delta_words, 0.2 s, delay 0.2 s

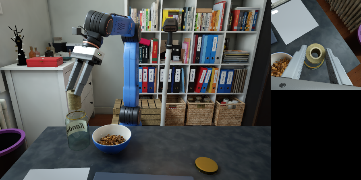R -226 211 615, -32 86 -39, -78 -1 63, 45. Camera 446, 0 32 95, 100 0 0

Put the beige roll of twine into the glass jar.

R left 1 down 46 tipaway 0 close 8
